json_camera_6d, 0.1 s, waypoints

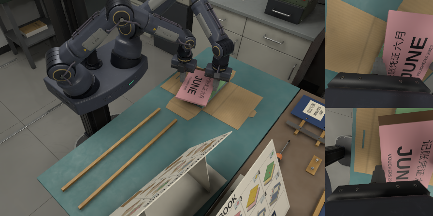R 98 -139 1269, -2 68 73, 92 29 -25, 0. L 248 -94 1226, 1 67 74, -93 -28 26, 0. Base. Camera 902, 0 -67 -74
{"right": {"position": [0.098, -0.139, 1.269], "rotation": [0.381, -0.673, 0.634, 0.925, 0.290, -0.247], "gripper": 0.000}, "left": {"position": [0.248, -0.094, 1.226], "rotation": [-0.378, 0.686, -0.622, -0.926, -0.276, 0.258], "gripper": 0.000}, "base": [0.000, 0.000, 0.000]}

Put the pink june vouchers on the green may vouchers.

{"right": {"position": [0.128, -0.160, 1.290], "rotation": [0.528, -0.622, 0.578, 0.849, 0.393, -0.353], "gripper": 0.000}, "left": {"position": [0.260, -0.098, 1.234], "rotation": [-0.525, 0.630, -0.572, -0.851, -0.392, 0.350], "gripper": 0.000}, "base": [0.000, 0.001, 0.000]}
